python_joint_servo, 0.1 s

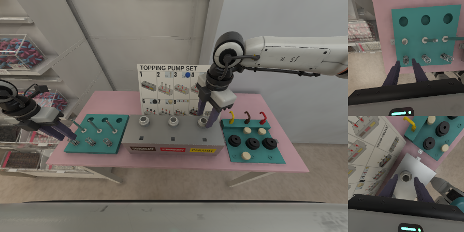R joints 100 35 -98 108 -83 86 -41, 424 -122 141, 0 0 -100, -92 -40 0, 56. L joints 87 85 -97 105 -93 80 -156, 382 463 65, 0 0 -100, 6 -100 0, 40. Torso joints 356. Base. Head 0 52. Camera 145 0 516, 61 0 -79, 0 -100 0
right.servo_j([1.739, 0.606, -1.704, 1.880, -1.454, 1.493, -0.717])
right.gripper.move(0.056)
left.servo_j([1.522, 1.481, -1.694, 1.835, -1.622, 1.404, -2.725])
left.gripper.move(0.040)
torso.move(0.356)
base.move(0.000, 0.000, 0.000)
head.move(0.001, 0.909)

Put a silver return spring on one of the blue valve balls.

left.servo_j([1.489, 1.474, -1.711, 1.826, -1.637, 1.357, -2.724])
head.move(0.002, 0.909)
